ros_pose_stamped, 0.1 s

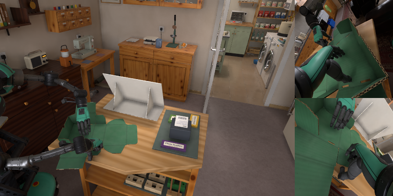R 624 -159 -1, 8 10 -99, 24 96 12, 27, tips 16 18 106, 16 77 108, 6 44 74, -10 40 66, -22 39 60. L 540 33 16, 10 -2 -99, -8 100 -3, 83, tips 12 5 123, 23 -92 125, 4 -93 125, -13 -95 122, -27 -94 107. Base. Camera 801 -950 791, 11 86 -49, 99 -11 3
right_pose: {position: {x: 0.6238, y: -0.1592, z: -0.0013}, orientation: {x: 0.121, y: 0.991, z: 0.057, w: 0.033}}
right_gripper: {position: 0.0272}
right_thumb: {thumb_x: 0.0155, thumb_y: 0.0179, thumb_z: 0.1061}
right_index: {index_x: 0.0161, index_y: 0.0766, index_z: 0.1075}
right_middle: {middle_x: 0.0064, middle_y: 0.0436, middle_z: 0.0744}
right_ring: {ring_x: -0.0098, ring_y: 0.0401, ring_z: 0.0662}
right_little: {little_x: -0.0216, little_y: 0.0389, little_z: 0.0597}
left_pose: {position: {x: 0.5398, y: 0.0326, z: 0.0162}, orientation: {x: -0.041, y: 0.998, z: -0.011, w: 0.050}}
left_gripper: {position: 0.0827}
left_thumb: {thumb_x: 0.0116, thumb_y: 0.0048, thumb_z: 0.1234}
left_index: {index_x: 0.0227, index_y: -0.0924, index_z: 0.1251}
left_middle: {middle_x: 0.0040, middle_y: -0.0933, middle_z: 0.1254}
left_ring: {ring_x: -0.0126, ring_y: -0.0952, ring_z: 0.1218}
left_little: {little_x: -0.0274, little_y: -0.0941, little_z: 0.1074}
base: {forward: 0.0000, left: 0.0000, turn_left: 0.000}

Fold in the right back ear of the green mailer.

right_pose: {position: {x: 0.6261, y: -0.1586, z: -0.0121}, orientation: {x: 0.122, y: 0.990, z: 0.059, w: 0.027}}
right_gripper: {position: 0.0276}
right_thumb: {thumb_x: 0.0158, thumb_y: 0.0175, thumb_z: 0.1061}
right_index: {index_x: 0.0161, index_y: 0.0767, index_z: 0.1076}
right_middle: {middle_x: 0.0064, middle_y: 0.0441, middle_z: 0.0740}
right_little: {little_x: -0.0210, little_y: 0.0389, little_z: 0.0601}
left_pose: {position: {x: 0.5423, y: 0.0340, z: -0.0056}, orientation: {x: -0.045, y: 0.998, z: -0.007, w: 0.045}}
left_gripper: {position: 0.0794}
left_thumb: {thumb_x: 0.0154, thumb_y: 0.0009, thumb_z: 0.1244}
left_index: {index_x: 0.0209, index_y: -0.0930, index_z: 0.1253}
left_middle: {middle_x: 0.0040, middle_y: -0.0935, middle_z: 0.1254}
left_ring: {ring_x: -0.0127, ring_y: -0.0953, ring_z: 0.1218}
left_little: {little_x: -0.0282, little_y: -0.0963, little_z: 0.1066}
